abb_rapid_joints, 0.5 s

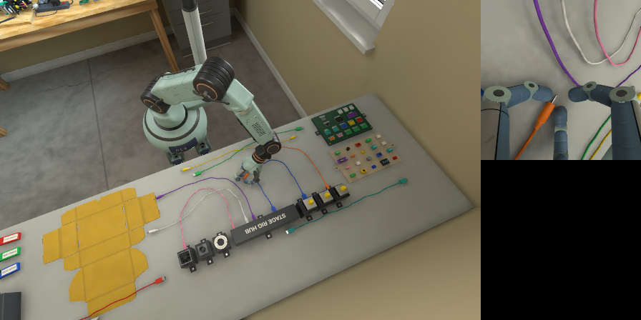R joints -43 43 104 139 -59 36, 363 200 9, 10 -59 -80, -79 -54 30, 24, tips 0 -21 133, 17 10 132, -17 10 133. Torso joints 282. Base. Camera 742 89 1019, -42 13 -90, 38 92 -4
MoveAbsJ [-43.4,43.0,103.6,138.8,-59.2,36.0], vmax, fine, tool0;
g_MoveTo 23.8;
Set_thumb [0.0,-20.7,132.7];
Set_index [16.8,9.9,132.4];
Set_middle [-16.9,9.7,132.6];
Set_torso [281.9];
Set_base [0.0,0.0,0.0];

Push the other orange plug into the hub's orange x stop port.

MoveAbsJ [-44.8,41.3,102.9,140.4,-61.5,35.0], vmax, fine, tool0;
g_MoveTo 26.6;
Set_thumb [0.0,-20.6,132.5];
Set_index [18.1,9.8,132.7];
Set_middle [-18.2,10.3,132.7];
